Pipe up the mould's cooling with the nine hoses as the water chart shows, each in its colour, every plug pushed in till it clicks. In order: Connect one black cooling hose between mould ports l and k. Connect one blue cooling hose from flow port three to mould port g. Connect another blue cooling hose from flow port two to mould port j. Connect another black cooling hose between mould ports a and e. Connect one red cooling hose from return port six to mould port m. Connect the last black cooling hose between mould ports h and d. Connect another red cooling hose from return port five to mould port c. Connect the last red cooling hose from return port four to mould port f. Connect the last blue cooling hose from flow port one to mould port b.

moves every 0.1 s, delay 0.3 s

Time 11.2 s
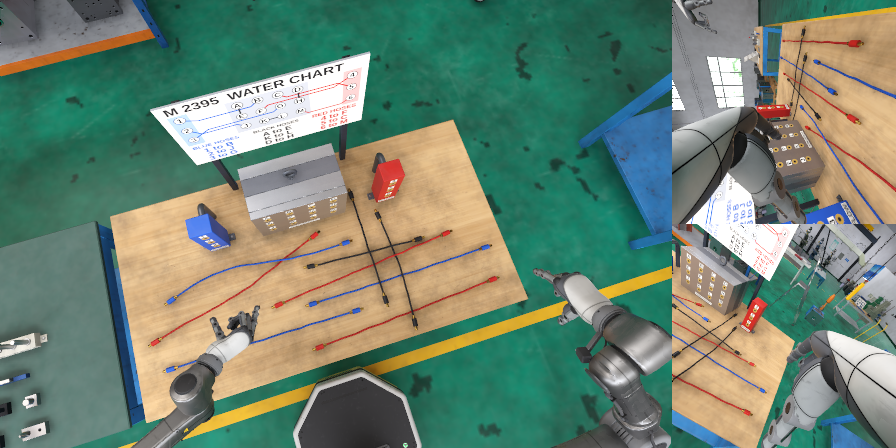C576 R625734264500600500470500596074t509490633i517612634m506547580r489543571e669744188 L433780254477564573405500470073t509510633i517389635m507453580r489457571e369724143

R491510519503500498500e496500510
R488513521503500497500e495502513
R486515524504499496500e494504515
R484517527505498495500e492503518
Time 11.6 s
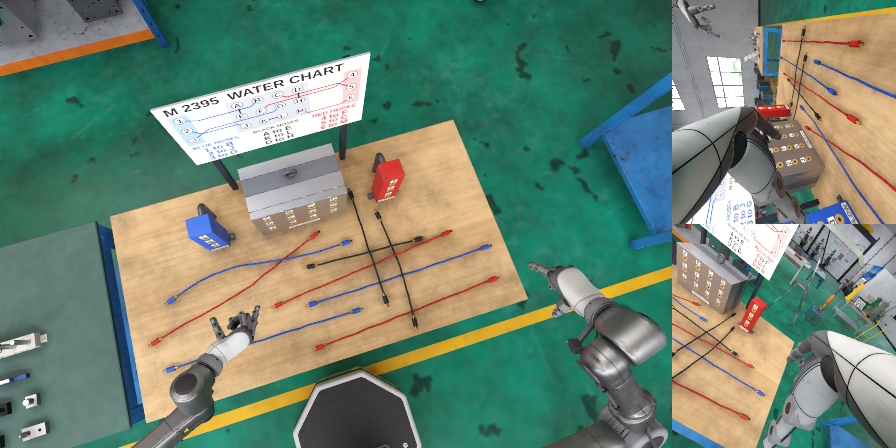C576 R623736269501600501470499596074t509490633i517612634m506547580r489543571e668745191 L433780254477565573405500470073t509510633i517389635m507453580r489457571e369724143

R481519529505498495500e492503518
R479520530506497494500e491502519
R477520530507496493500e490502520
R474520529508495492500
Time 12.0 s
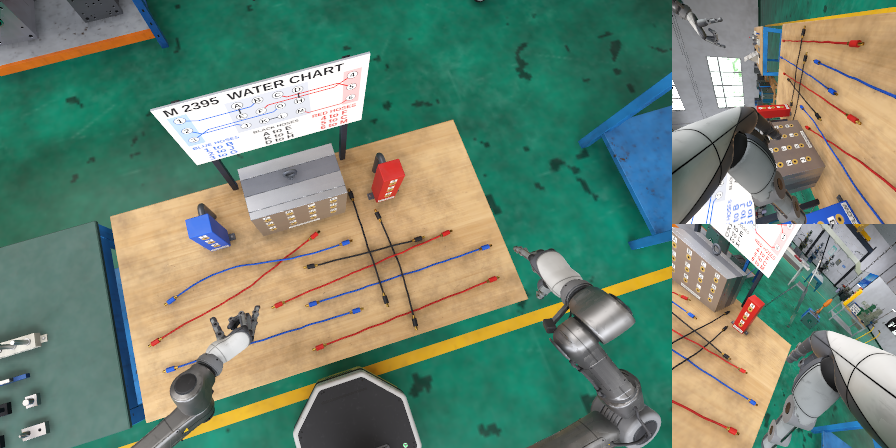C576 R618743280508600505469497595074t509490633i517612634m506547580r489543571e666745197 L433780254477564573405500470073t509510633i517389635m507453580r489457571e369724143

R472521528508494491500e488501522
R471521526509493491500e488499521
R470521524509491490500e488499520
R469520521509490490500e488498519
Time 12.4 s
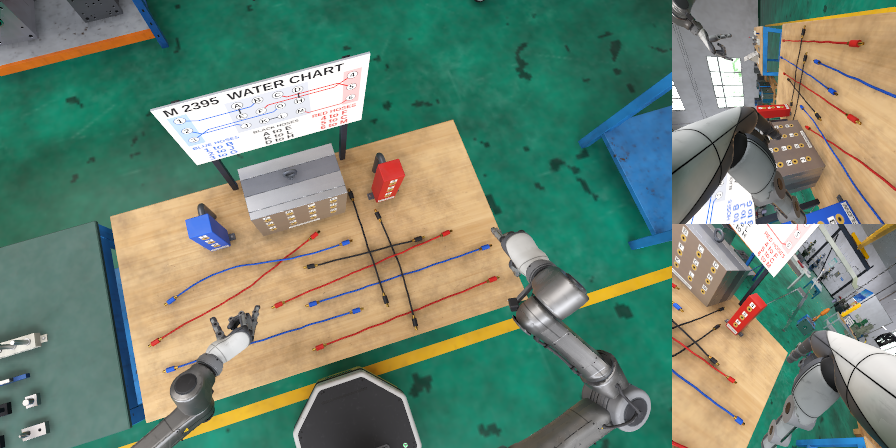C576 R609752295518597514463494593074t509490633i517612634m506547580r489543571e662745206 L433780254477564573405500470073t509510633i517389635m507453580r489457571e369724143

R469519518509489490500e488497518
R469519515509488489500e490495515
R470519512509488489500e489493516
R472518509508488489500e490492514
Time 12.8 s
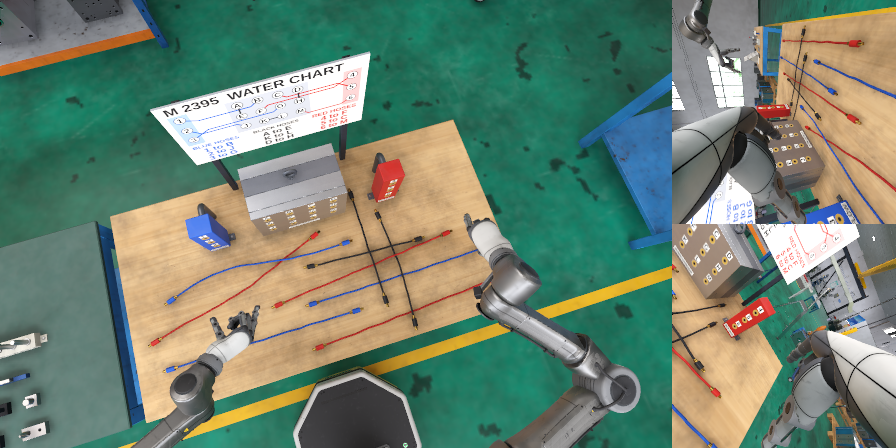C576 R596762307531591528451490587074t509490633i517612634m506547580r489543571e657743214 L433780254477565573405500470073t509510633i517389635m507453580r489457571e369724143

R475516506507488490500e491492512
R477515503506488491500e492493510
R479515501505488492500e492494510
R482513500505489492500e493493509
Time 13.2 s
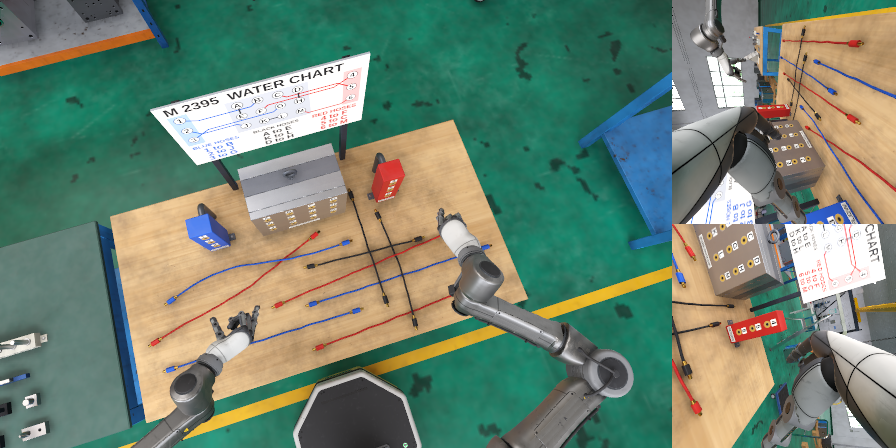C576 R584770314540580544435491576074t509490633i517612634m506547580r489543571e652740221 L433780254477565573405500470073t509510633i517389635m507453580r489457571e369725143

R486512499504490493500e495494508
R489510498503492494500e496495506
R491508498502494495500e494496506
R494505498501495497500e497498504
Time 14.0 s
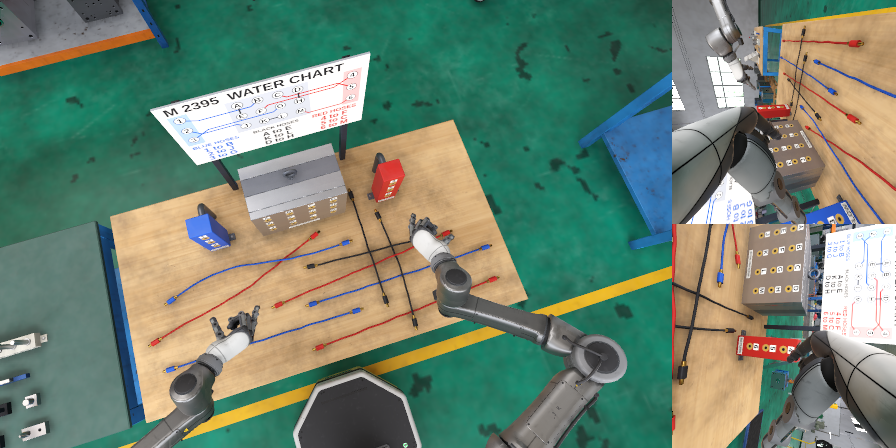C576 R571780316542565564417500555074t509490633i517612634m506547580r489543571e647734227 L433780254477564573405500470073t509510633i517389635m507453580r489457571e369724143

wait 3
R501499498
R501498498
hold
hold
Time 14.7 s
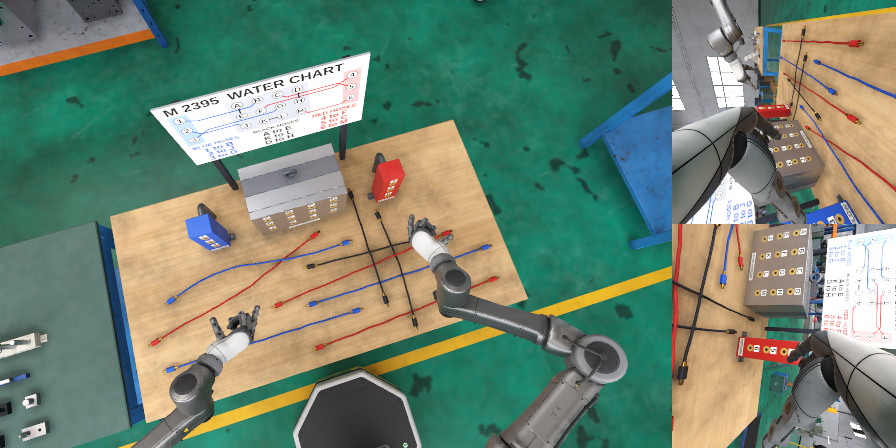C576 R570780316541564565416500554074t509490633i517612634m506547580r489543571e647734227 L433780254477564573405500470073t509510633i517389635m507453580r489457571e369724143

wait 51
R500500499t500502501i499498501 L501500500500499500500t500498501i499501500
R499507499500503500500t501506501i500491502 L506502504500495500500t501494501i500504501
R498516500500506500500t501509501i500487502 L512506510500491500500t502491501i500506501
R496524501500509500500t501510500i500487500 L518510516500486500500t502490500i500507499
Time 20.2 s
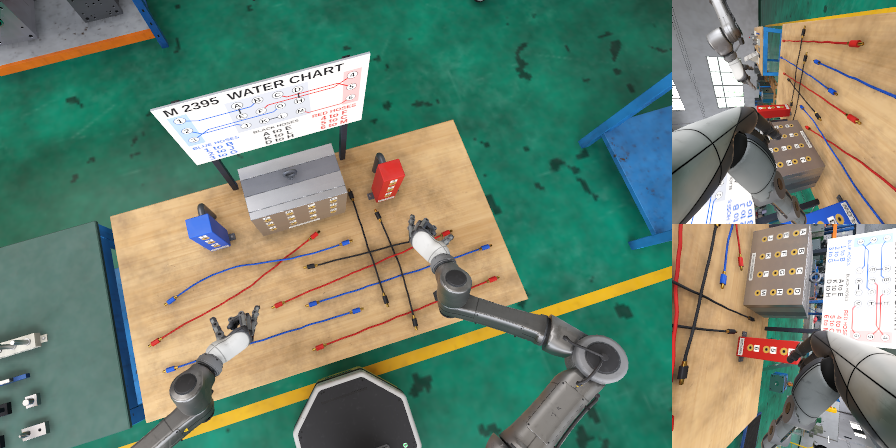C576 R571780315541564565416500554074t509490633i517612634m506547580r489543571e647734227 L433780254477564573405500470073t509510633i517389635m507453580r489457571e369724143

R495529502500510500500i500490499 L522511520501483500500i500504499
R496530502500511500500i500491499 L524511521501482500500i500503498
R496530501501511500500t501502499i500491500 L525511521501481500500t501498499i500505499
R495530500501511500500t501506500i500490500e479526513 L525511520501481501500t501494500i500508500
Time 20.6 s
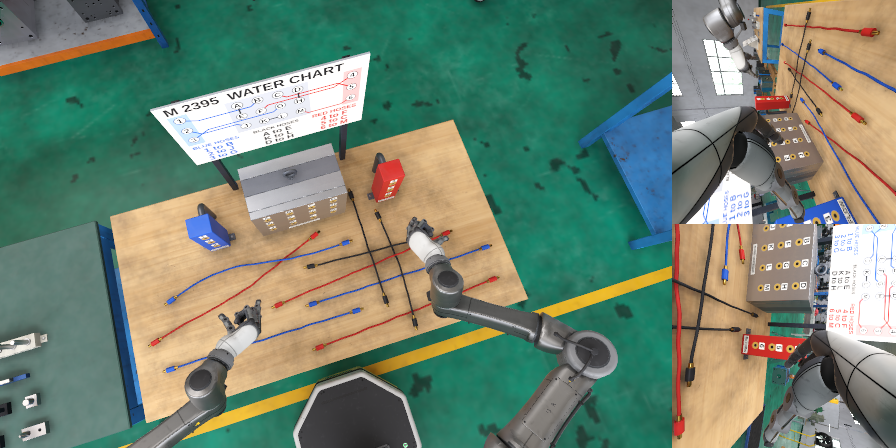C576 R570787315546565561420500561058t510499635i516599636m506547580r489543571e644740230 L437783258468565569409500458059t510501635i516399637m507453580r489457571e371732152

R495530500500511499500t502509500i500490500e479524512 L525511520500481501500t502491500i500510500
R495529501500511499500t502510500i500490500e477523512 L525511521500481500500t502490500i500510500
R495528502501511500500t502510500i500489500e477525510 L524512522501482500500t502490500i500510500
R496526501501511500500t502510500i500496500 L524512523501482501500t502490500i500510500
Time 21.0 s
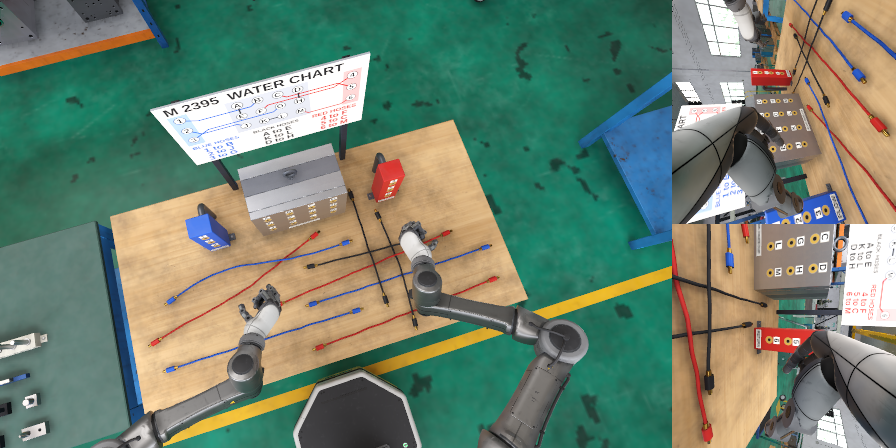C576 R568801316556565552432500573046t511504634i516586635m506547580r489543571e637751235 L447788267450565557425500434050t511495634i516406635m507453580r489457571e380745174

R496524500500511500500t502509500i500496500 L525512523501481501500t502491500i500511500e549515543
R496521501500511500500t501508500i499497500 L527513524501481501500t501492500i500505500
R497518501500511500500t502509500i500497500 L529515526500482500500t501493501i500505500
R497513500500511500500t500503499i500495499 L529518527500482500500t500502500
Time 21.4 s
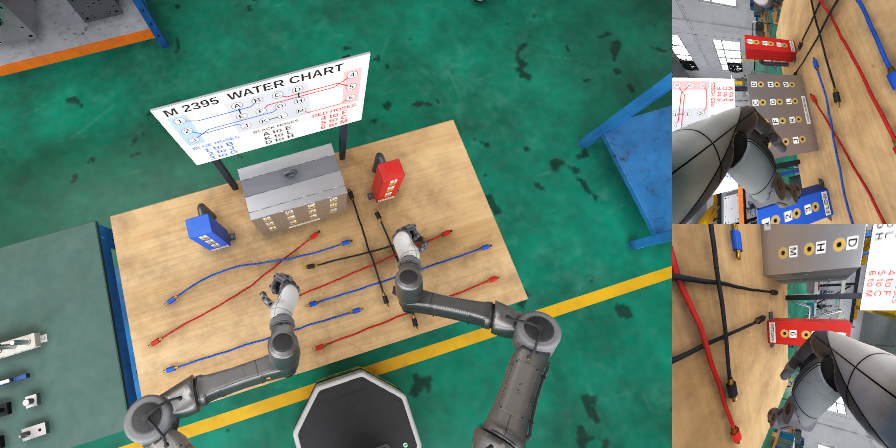C576 R567814317564564542445500584027t513517634i517575635m507547580r489543571e627762239 L456794277436565541446500416030t513483634i516420636m507453580r489457571e397754194

R497508500500510499500t501516496i503481495m500500497r500501498 L527523525501482501500t500491498i501515497m500500498r500499499
R498503500500509499500t500500501i499500500m500500501r500501500 L519530517501485501500t500498500i499502500m499500500r500499500
R499501500501509500500t499498501i499503501m500500501 L509535509501488500500t500496500i499498500m500500501e536517507
R498499499501507500500t499496502i498510503 L503529503501492500500t500494499i500502499m500500501r501500500e523514502
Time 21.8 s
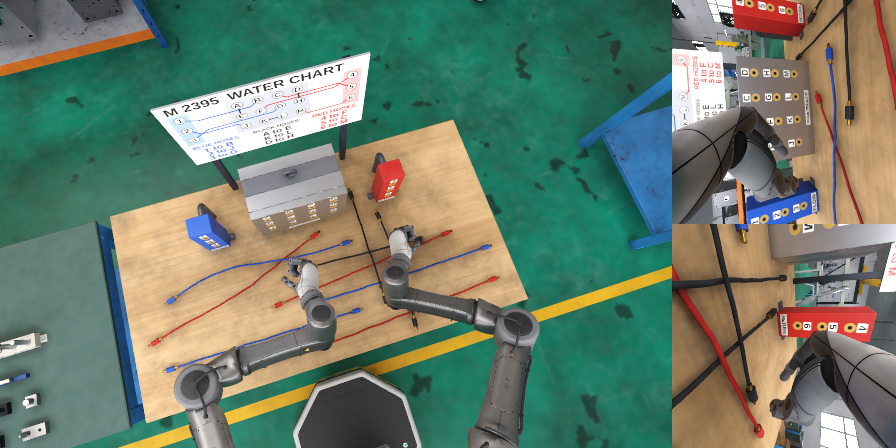C576 R566822318570565530461500592016t515527634i517572635m507547580r489543571e619769242 L468801288427565521472500404019t514475634i517427636m507453580r489457571e421761210

R498498499500504500500 L500519500501496500500t500499500i500497500e514511500
L499509499r500501500
Ri500501500 L500502499
L500500499500500499500
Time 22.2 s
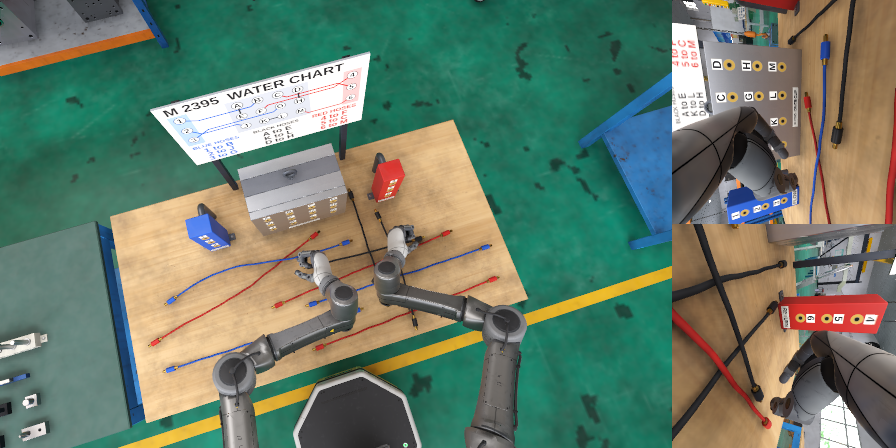C576 R566824318573565521473500596013t515529634i516569635m507547580r489544571e613772243 L473815293423564506492500400012t515470634i517432635m507453580r489456571e438769214

hold
R499500499
R493505499500501499500
R487510498
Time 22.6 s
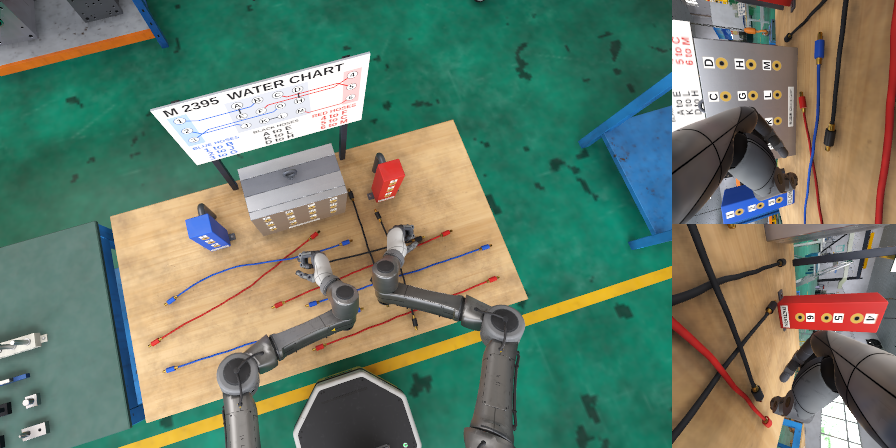C576 R566824318574565520474500597013t515530634i516571636m507547580r489544571e612772243 L474817293424564505493500400014t515470634i517429635m507453580r489457571e439770214

R484514499501501499500
R485516499
R490515499500500500500
R495512499e492504501
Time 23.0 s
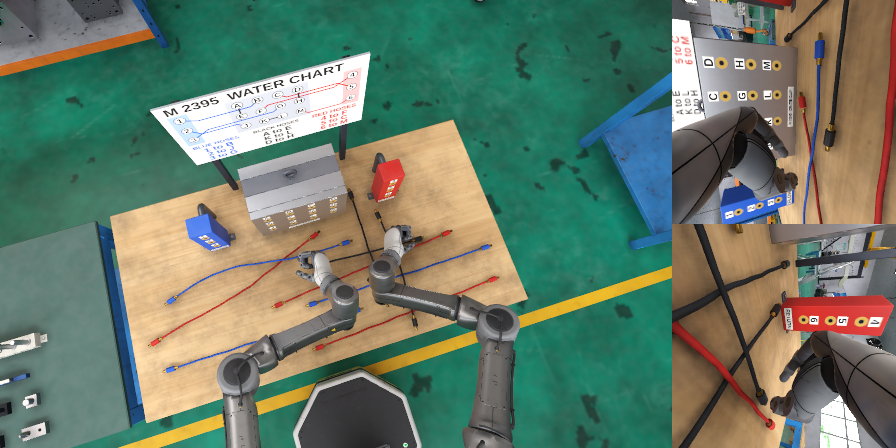C576 R563826318574564519475500597013t515530634i516571636m507547580r489544571e609774244 L474817293424565505493500400014t515470634i517429635m507453580r489457571e439770214

R500508499
R504504499
R508502499
R512500498
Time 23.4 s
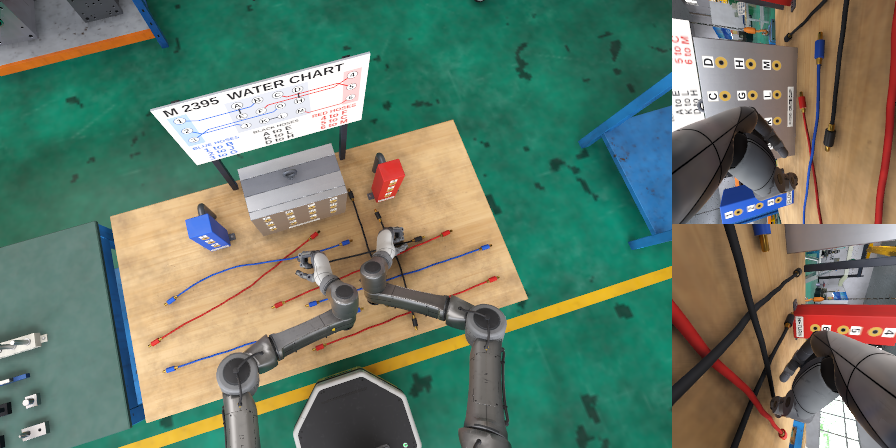C576 R559833318575564518476500597013t515530634i516571636m507547580r489544571e603778244 L473818293424565505493500400014t515470634i517429635m507453580r489457571e439770214

R515499498
R517499498
R517500499
R515500500t500502500i500497500
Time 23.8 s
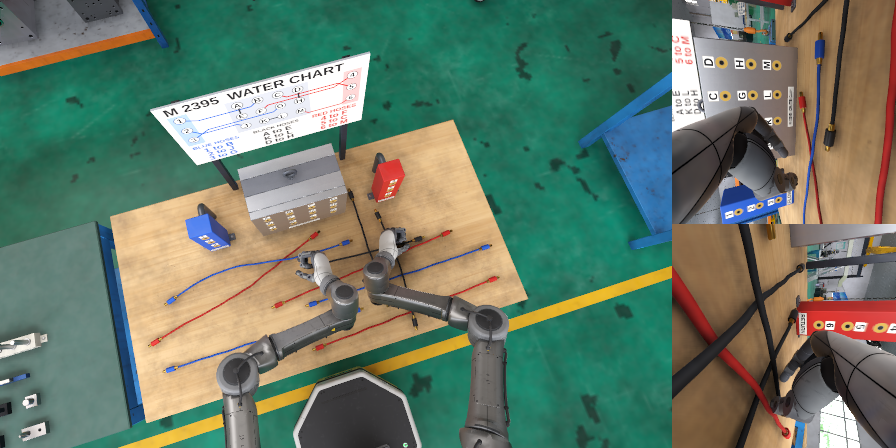C576 R562835318575564519476500597013t515530634i516571636m507547580r489544571e606778243 L473817293424565505493500400014t515470634i517429635m507453580r489457571e439770214

R512500501t501505500i501494500
R509500501t501505500i501494500
R505500500t501505500i501493500
Rt501504500i501493500
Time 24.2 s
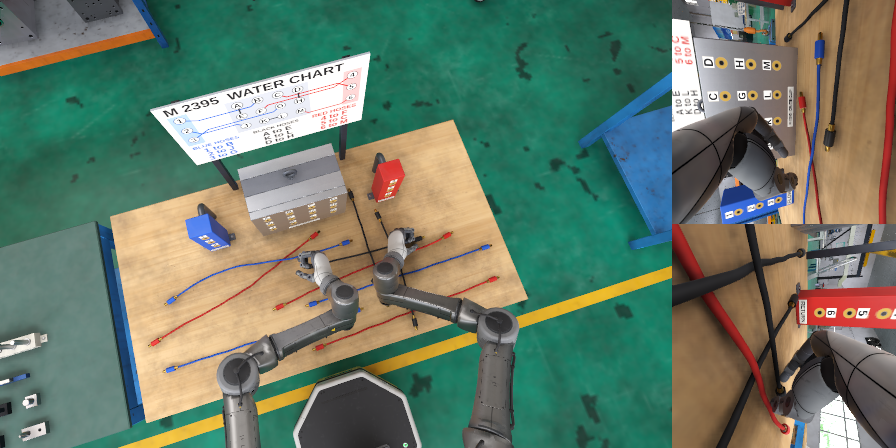C576 R569835318575564519476500597012t515530634i516571636m507547580r489544571e612777242 L473817293424565505493500400014t515470634i517429635m507453580r489457571e439770214

Rt501505500i501493499
Rt501510497i502488496m500500499
Rt503528489i505470487m500500497r500500497
Rt506542479i509457476m500500496
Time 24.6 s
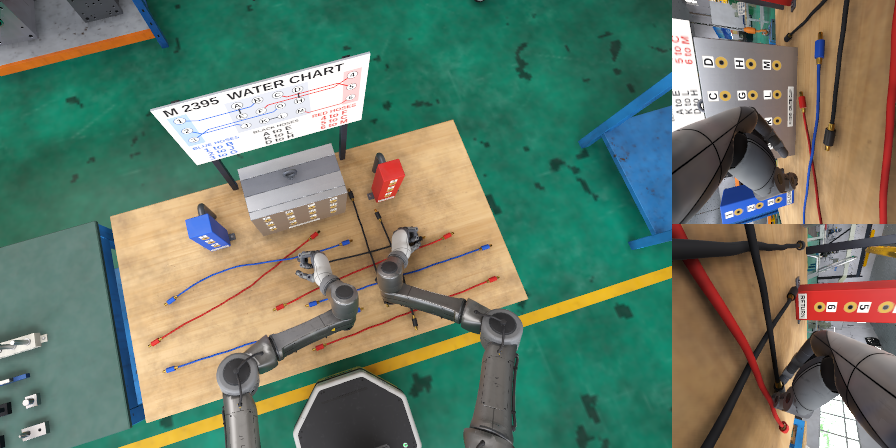C576 R571835319575564519476500597004t516536635i517565637m507547580r489544571e613777241 L473817293424565505493500400014t515470634i517429635m507453580r489457571e439770214

R499499499t506544476i510454472r500500497
R498497498t506543476m500500497r500500497
R497490498t506543476m500500497r500500497
R496485498t504536482i508459478m500500497r500501497e498492504 L499498498
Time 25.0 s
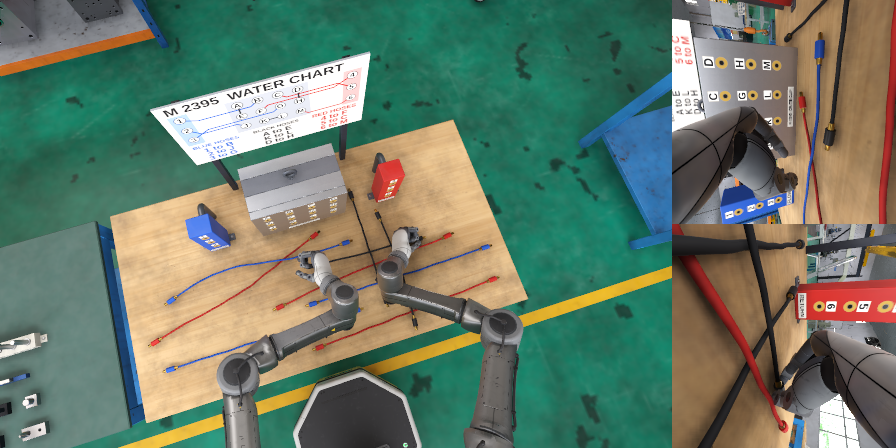C576 R572834319575564519476499597001t517538634i518564636m507547577r489544569e613777241 L473817293424565505493500400014t515470634i517429635m507453580r489457571e439770214

R495483498t503528488i507465484m500500497r500501497
R495484497t502520492i505473489m500500497r500501497
R497490498t502520493i505474490m500500497r500501497
Rt502521492m500500497r500501497
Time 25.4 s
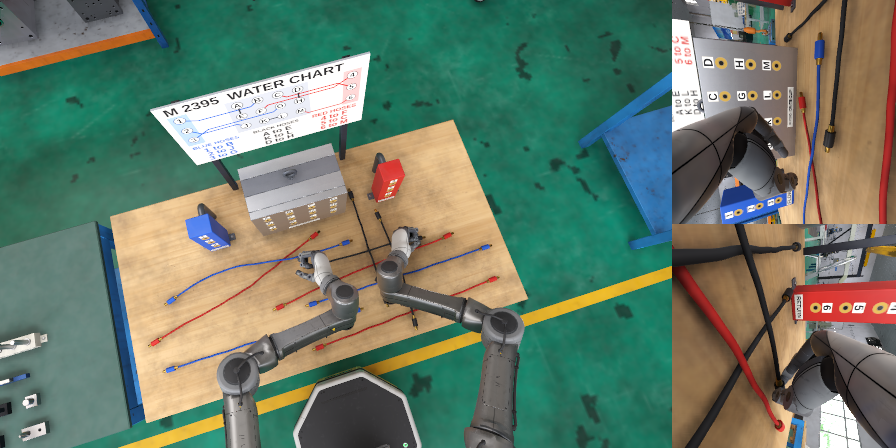C576 R571832318575564519476500597000t517540634i517565636m507547574r489544565e614775242 L474817293424565505493500400014t515470634i517429635m507453580r489457571e439770214

Rt502522492m500500497
Rt503523491i505476490m500501497r500501499
Rt502523491
Rt502523491
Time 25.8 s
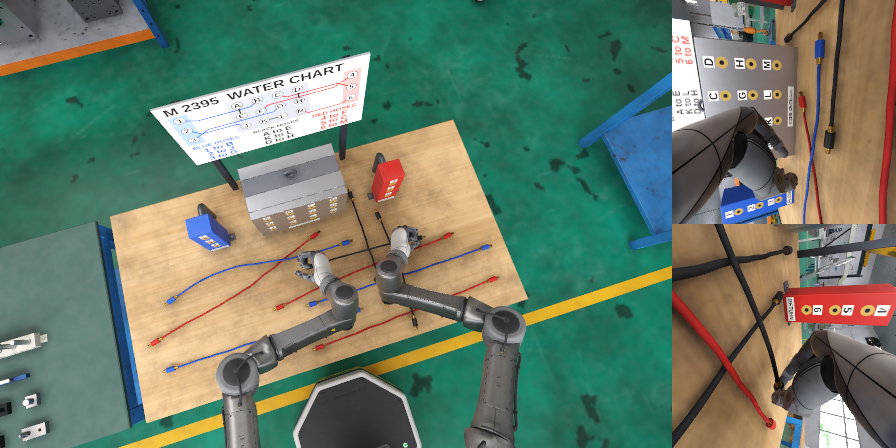C576 R570828318575564519476500597002t516538634i517563636m507548570r489546561e614773242 L473817293424565505493500400014t515470634i517429635m507453580r489457571e439770214

R498498498t502522492
Rt502523492
Rt502523491
Rt502523491
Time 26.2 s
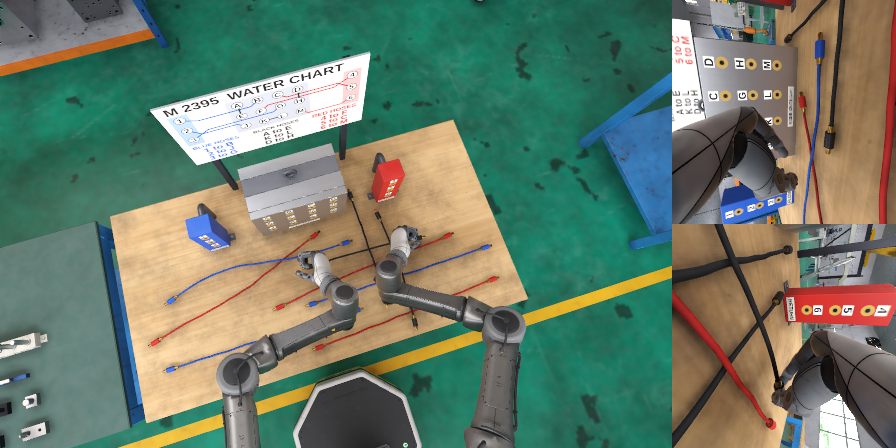C576 R570828318575564519476500597002t516538634i517563636m507549568r489547560e613773242 L473817293424565505493500400014t515470634i517429635m507453580r489457571e439770214

Rt502523491
Rt502523491
Rt502523491
R498499501500498500500t503523491 L501500499500499500500
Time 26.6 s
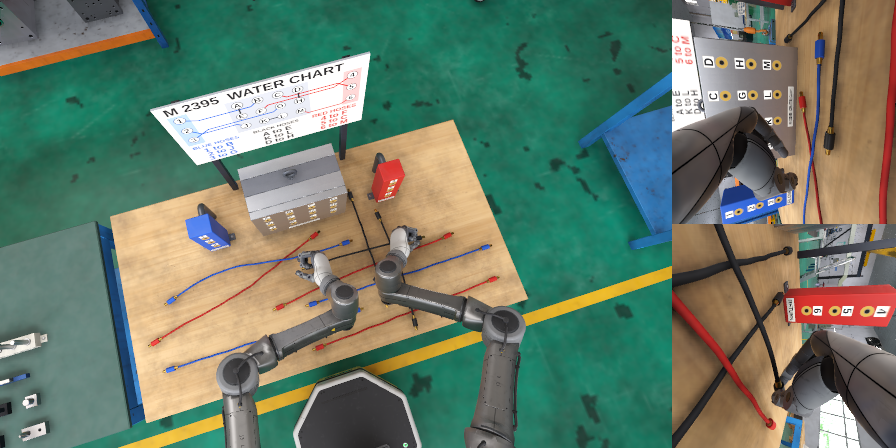C576 R569827318575564519476500597002t516538634i517563636m507549567r489547560e613773243 L473817293424565505493500400014t515470634i517429635m507453580r489457571e439770214

R496499504500493500500t503523491 L504501500500497500500
R495498507500489500500t503523491 L507501502501496500500
R494498509500486500500t503525490i505474489 L509502503501495500500
R494498510501484500500t504529488i506470486 L510503502500494500500
R494499511501483501500t504534485i507466483 L510503502500494500500
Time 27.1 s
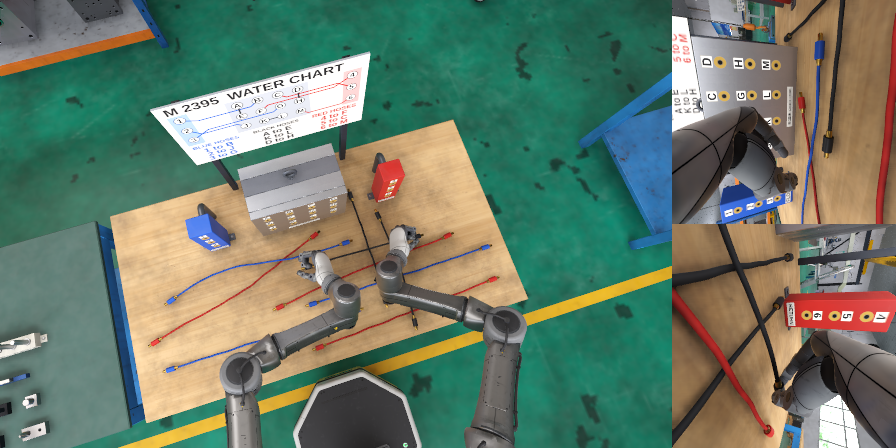C576 R568828320573564524469500595002t516538634i517563636m507549567r489547560e614773242 L475818294424565503496500400014t515470634i517429635m507453580r489457571e441770214

R493499511500483501500t505537482i508462480e510490499 L509503502500494500500
R494499511500483500500t506541478i509459476 L508503502500494500500
R493498512500483500500t507544475i510455472 L508503502501494501500
R494499511500483501500t506544475 L506504502501494501500
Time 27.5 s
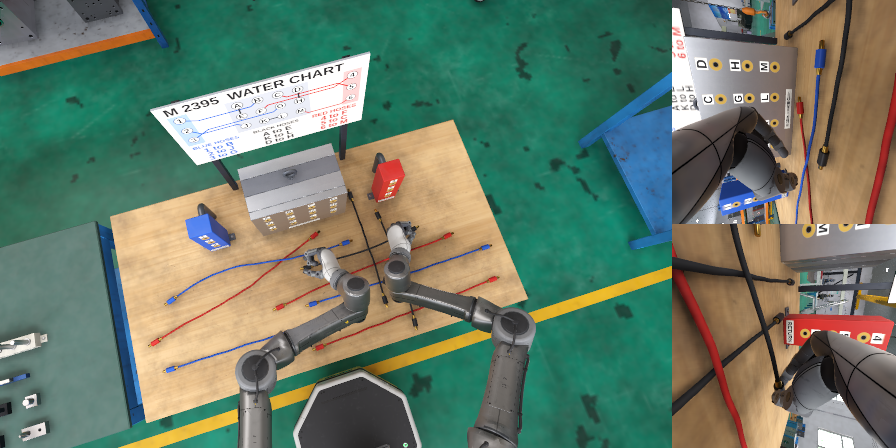C576 R565828326566564541447500585002t516538634i517563636m507549567r489547560e618770241 L479820295424564496505500400014t515470634i517429635m507453580r489457571e450772215

R495498511500483501500t506543476 L504505500500494500500
R496499510500485501500t506541477i511453471 L502505499500495500500
R495499508500488501500t506540477i511452470 L500503499501496500500
R497499505500491500500t506540478 L499502499501497500500e509496501
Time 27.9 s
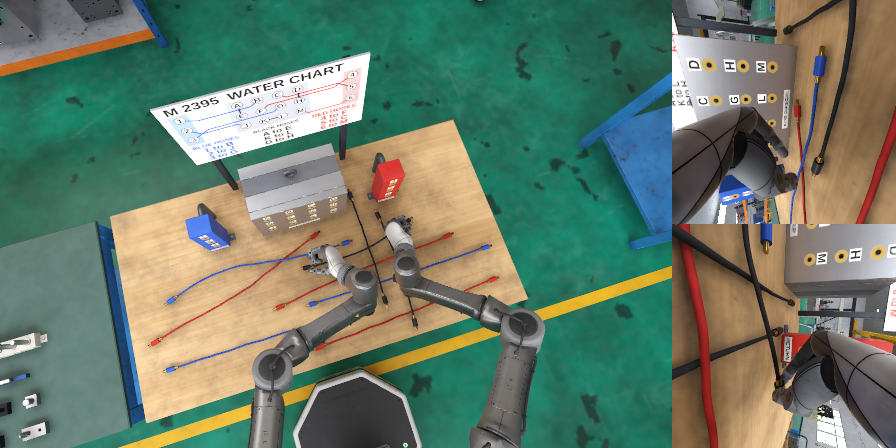C576 R562827332553564556428500569000t517541633i517565637m507549567r489547560e622766241 L482822296424564488515500401014t515470634i517429635m507453580r489457571e461772216

R498498502500495500500t506540478 Le506495502
Rt504533484i509457477r500500499
Rt502526489i507463483m500501498r500501498 L499499498500500499500
Rt501518493i505471488
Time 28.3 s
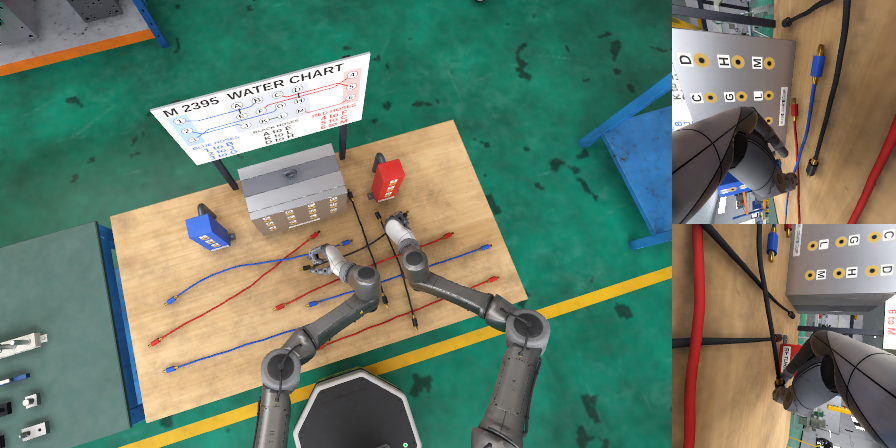C576 R560828336544564563417501556000t517541633i517566637m507549567r489547560e625764240 L483824296425564484521501402014t515470634i517429635m507453580r489457571e466772216

Rt502518493i505473489m500500499
Rt502520492m500499501r500500501
Rt502521492i504475490
Rt502521492
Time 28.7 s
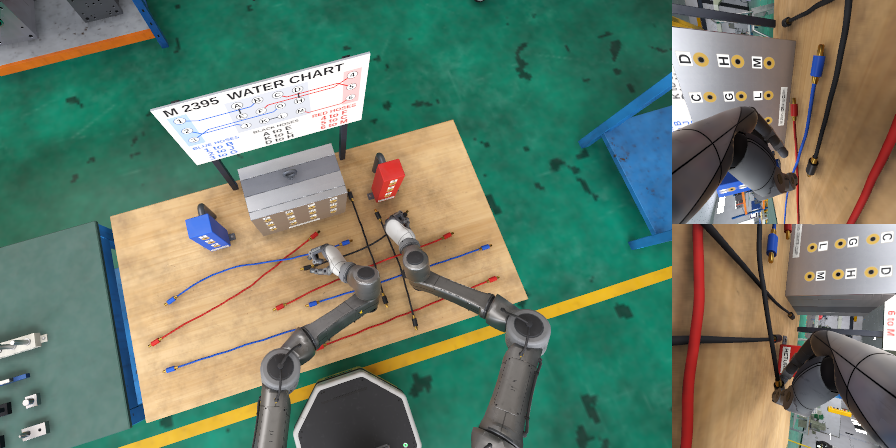C576 R560827336543564564417500556002t517539634i518564637m507550566r489547559e625764240 L483824296425564484521500402014t515470634i517429635m507453580r489457571e466772216

Rt502521492m500500501
Rt502521492r500499500
Rt502521492
Rt502521492
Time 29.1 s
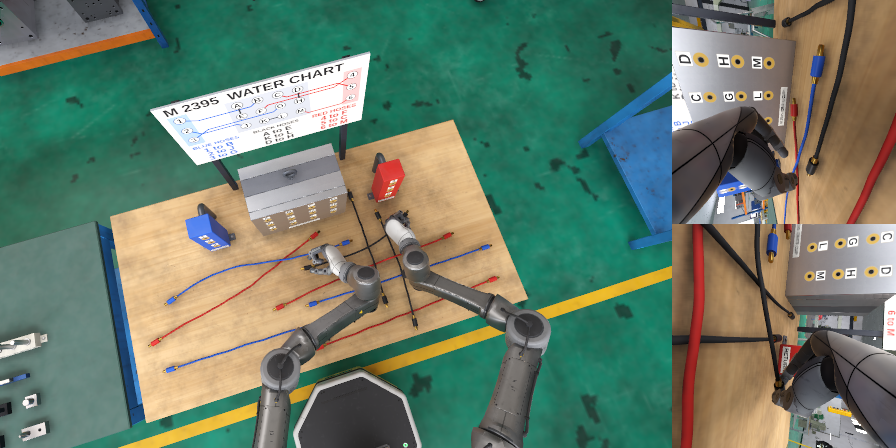C576 R560828336543564564417500556002t517538634i517564636m507549567r489547560e625764240 L483824296425564484521500402014t515470634i517429635m507453580r489457571e466772216

Rt502521492
Rt502521492
Rt502521492
Rt502521492 L497503497500498500500
Rt502521492 L494511496500496500500e508499501
Rt502521492 L493517496500496500500e509497501
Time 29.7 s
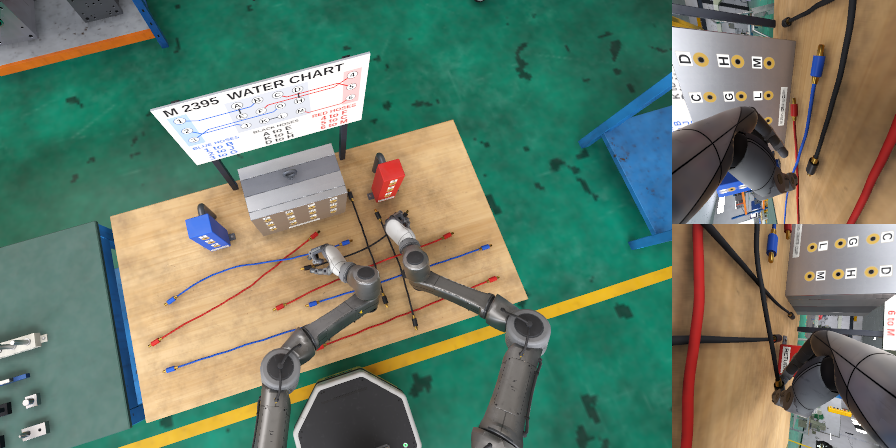C576 R560828336543564564417500556002t517539634i517564636m507549567r489547560e625764240 L483824296425564484521500402014t515470634i517429635m507453580r489457571e465772216

Rt502521492 L494519496500497500500i500499500e512501500
Rt502521492 L496518497500498499500t501497500i500502500e512502499
Rt502521492 L498513498t501495500i500504500e510501499
Rt502521492 L500506498e508499500
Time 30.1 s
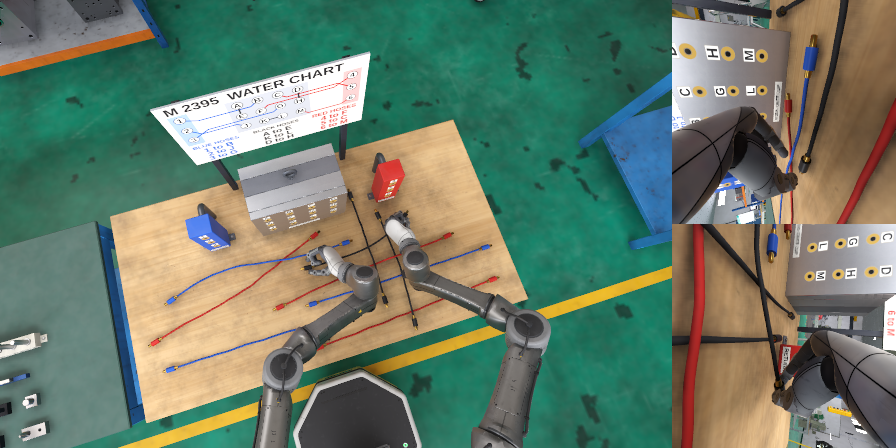C576 R560828336543564564417500556002t517539634i517564636m507549567r489547560e625764240 L481829295426564481525500403014t515470634i517429635m507453580r489457571e467771217

Rt502521492 Lt501497500i500504500e505498501
Rt502521492 Lt500497500i500504500
Rt502521492 Lt501497500i501505500e504497502
Rt502521492 Lt501496500i501506500
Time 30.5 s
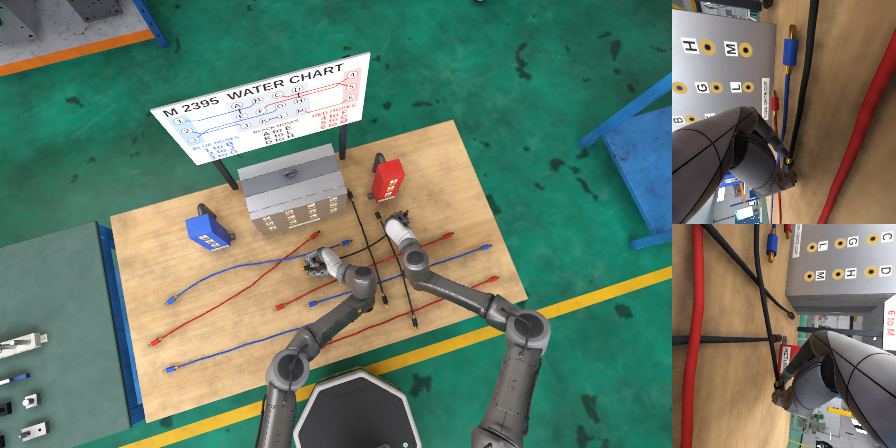C576 R560827336543564564417500556002t517539634i517564636m507549567r489547560e625764240 L480835295426564479527500404009t516466634i516431635m507453580r489457571e470771216

Rt502521492 Lt501496500i501507500e505497502
Rt502521492 L499499498t501496500i501508499
Rt502521492 L499497498t501491497i502512496
Rt502521492 L501493498t503474490i505528488m500500497r500499497
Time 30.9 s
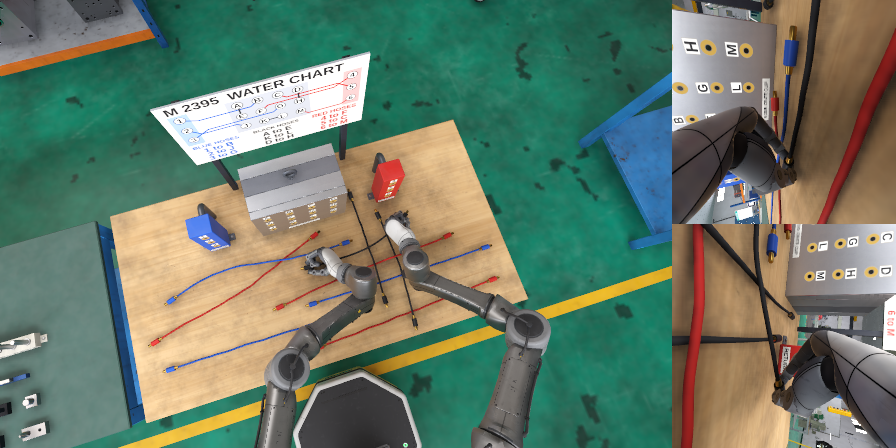C576 R560828336543564564417500556002t517539634i517564636m507549567r489547560e625764240 L480835295426564479527500404005t516464634i516433636m507453580r489457571e470770217

Rt502521492 L503487499t505461480i508538479r500500497
Rt502521492 L503484499t503469486i505530485m500500496r500500497
Rt502521492 L503484499t502478491i503522490m500500497r500500497
Rt502521492 L502488499t502480492i503521491m500500497r500500497
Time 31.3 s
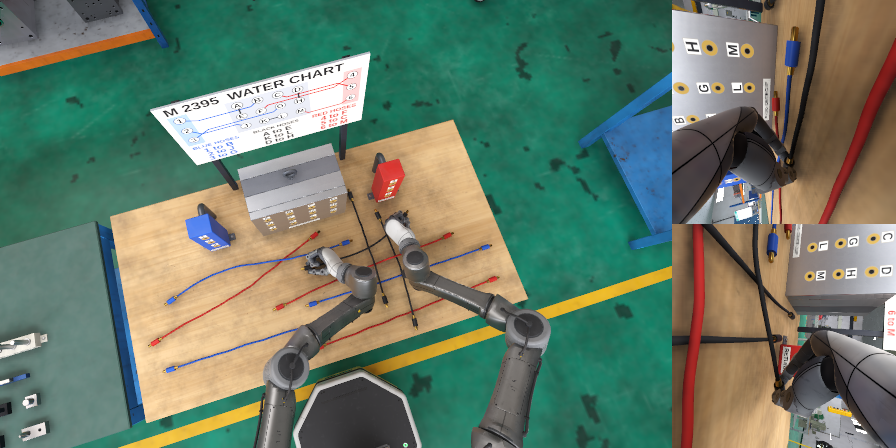C576 R560828336543564564417500556002t517539634i517564636m507549567r489547560e625764240 L481834295426565479527500404002t516463634i518437636m507453579r489457570e469768218

Rt502521492 L500493499t502480492m500500497r500500497
Rt502521492 Lt502479493m500500497r500499497
Rt502521492 Lt502479493m500500497r500499497
Rt502521492 L500499498t502479493m500500497r500499497
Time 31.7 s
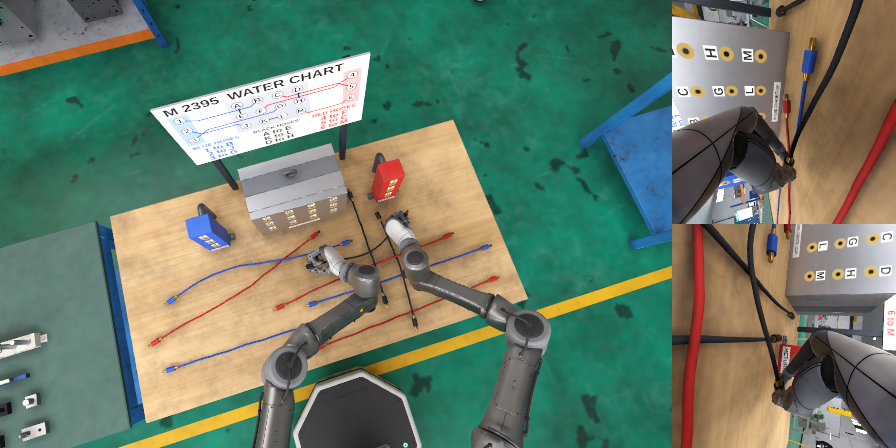C576 R560827336543564564417500556002t517538634i517564636m507549567r489547560e625764240 L482828295426565479527500404002t516462634i517437636m507453575r489456566e469765219

Rt502521492 Lt503479492m500500497r500499498
Rt502521492 Lt503479492m500500497
Rt502521492 Lt503479492m500499498r500498499
Rt503521492 L499499498t503479492m500499498
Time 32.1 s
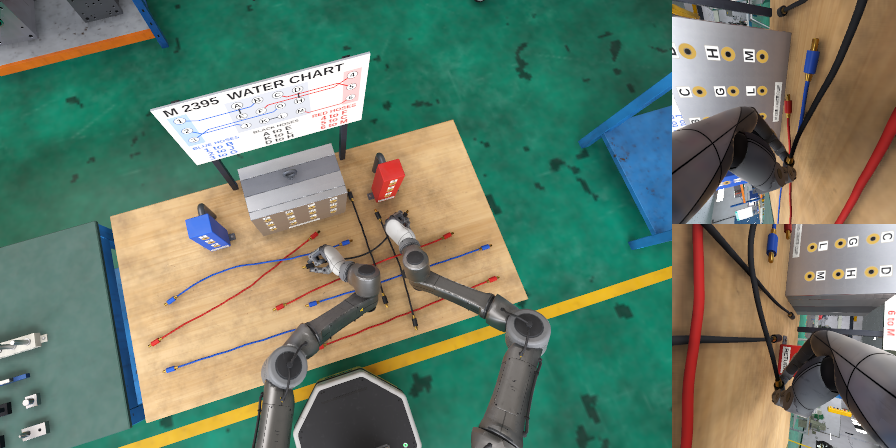C576 R560828336543564564417500556002t517538634i517564636m507549567r489547560e625764240 L482827296426564479527500404002t516463634i517437636m507453571r489455562e469765219

Rt503521492 Lt503479492
Rt503521492 Lt503479492
Rt503521492 Lt503479492
Rt503521492 Lt503479492
Rt503521492 Lt503479492
R499497498500499500500t503521492 L499497498500501500500t503479492
R495492496500497500500t503521492 L499492499500505500500t503479492e493492503
R489486493500495500500t503521492 L498486500500509500500t503479492
R484481490500492501500t503521492 L496482501500513500500t503477491i504523491
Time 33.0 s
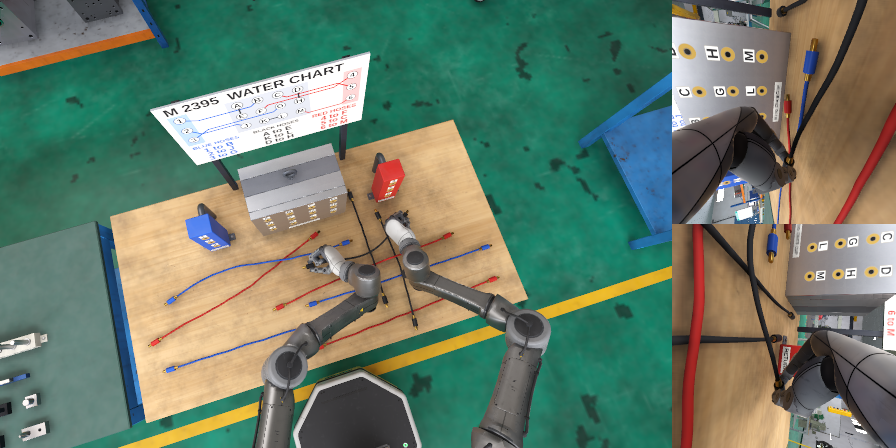C576 R560828336543564564417500556002t517538634i517564636m507549567r489547560e625764240 L482828295426564479527500404002t516462634i517437636m507451568r489453560e469765219

R483479489500490500500t503521492 L495480502500516499500t503477491
R482480488500490500500t503523491i505473488e502486503 L495481502500517499500t503477491
R482483488500490500500t503522492i504474490e501487503 L495482502500517500500t503473488i505527487
R482485489500490500500t503521492i505475490e500489503 L495485503500518500500t504469486i506531485
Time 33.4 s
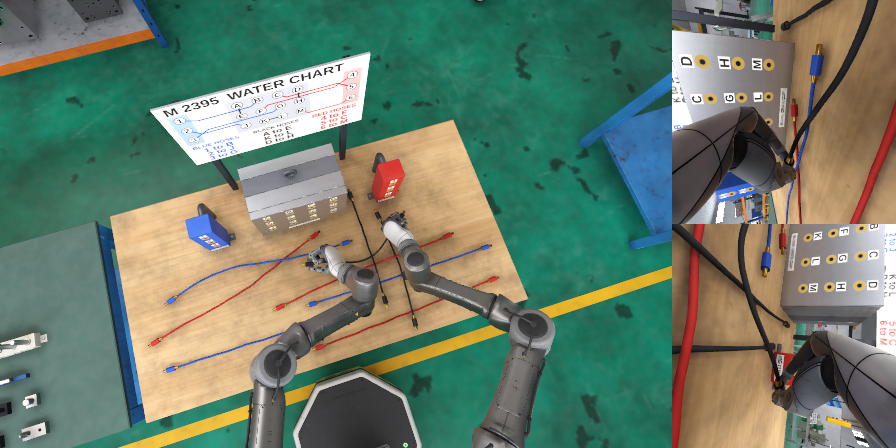C576 R555823334538564567413500549002t517538634i517564636m507549567r489547560e626761240 L482823297424564489514500401002t516462634i517437636m507451568r489453560e460759221

R482488489499490501500t503524491i503473488e499491503 L495488503500518499500t505465483i507535481
R482490489499490501500t503522492i503475490 L495490503500517499500t505461480i507539478
R482493488500490500500t504524491i505474489 L494493503500517499500t506458476i508542474
R482495488500490500500t503522492i501476490 L494496502499517499500t506458476e477490495
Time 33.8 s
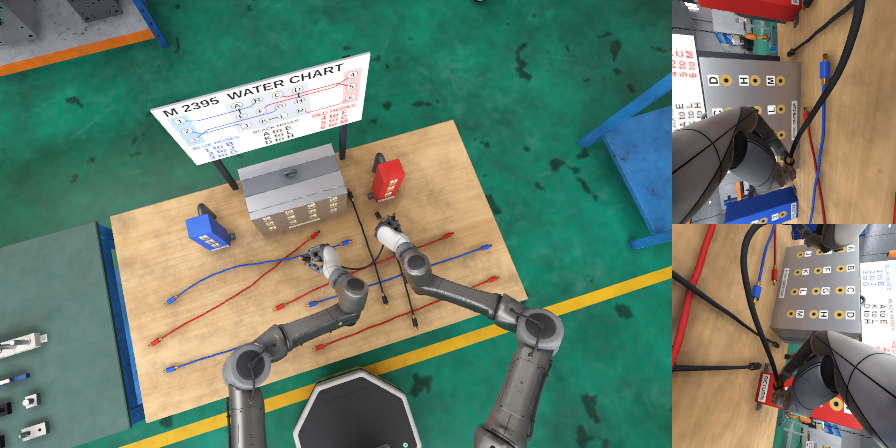C576 R547815329527564572406500535002t517538634i518564637m507549567r489547560e628755241 L480815299424564510487500401002t517462634i518437636m507451568r489453560e446752221

R482497489499490500500 L494498502500518500500t506459477e477489494
R482498489499489500500 L494498503500518500500t506460478i509543474
R482499488500489500500 L494499504500517499500t506460478
R482498489500490500500 L494500504500518499500t506460478
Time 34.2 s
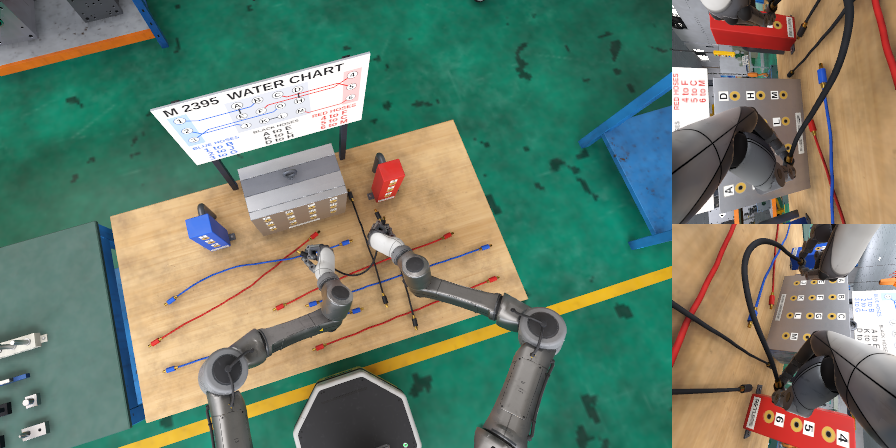C576 R539813325516565575402500521002t516538634i518563636m507549567r489547560e628752241 L478813302430565529461500408001t517461633i518436636m507451567r489453560e434746219

R482499489499490501500 L494502503500518499500t506460478
R482499489499490501500t506523491i498476489 L493502503499518499500t506460478
R482499489500490500500t506523491 L493502504499518499500t506460478
R482499489500490500500t506523492i500476490 L493503504500518499500t506460478
